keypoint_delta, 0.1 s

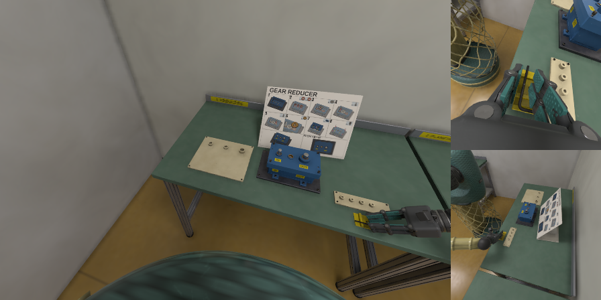R 526 640 265, -73 64 23, 30 0 96, 24. Base. Camera 670, 0 72 70, 100 0 0

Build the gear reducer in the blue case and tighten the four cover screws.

R499500500501501499501501499 B500500500
